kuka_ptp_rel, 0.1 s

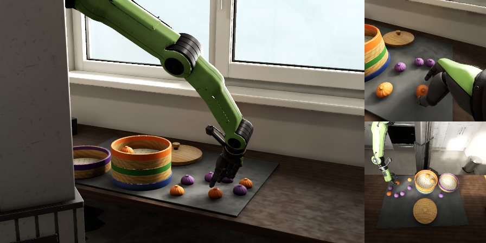R joints -48 47 40 38 102, 27 -588 63, 20 37 -91, 65 -74 -16, 31, tips 15 15 124, 15 79 125, 6 43 74, -10 40 66. Torso joints 911. Camera -1253 105 668, 88 -39 -28, -41 -91 1

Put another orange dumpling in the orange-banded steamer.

PTP_REL {A1 0.09, A2 -0.05, A3 -0.22, A4 0.15, A5 -0.06}
GRIP(31.4)
